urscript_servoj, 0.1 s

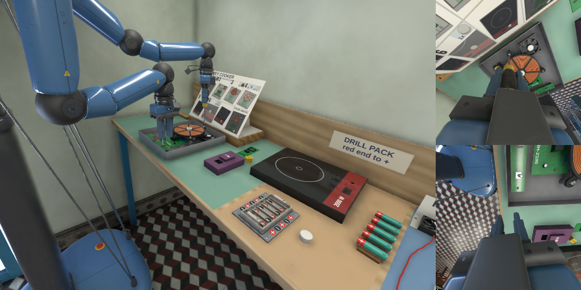R joints -16 -12 117 0 -105 -82, 350 -138 972, 0 0 -100, 99 15 0, 24. L joints -21 45 49 0 -95 -24, 646 3 1046, 0 0 -100, -70 -72 0, 30. Torso joints 845. Base. Camera -3 -820 1295, 61 66 -43, 76 -65 7
servoj([-0.2819, -0.2017, 2.0420, -0.0025, -1.8367, -1.4357]) # right
rq_move(190) # right
servoj([-0.3600, 0.7936, 0.8578, -0.0021, -1.6503, -0.4122]) # left
rq_move(173) # left
set_torso([0.845])
set_base([0.000, 0.000, 0.0000])

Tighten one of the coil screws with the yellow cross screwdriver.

servoj([-0.3607, 0.7887, 0.8665, -0.0020, -1.6557, 0.0825]) # left
rq_move(254) # left
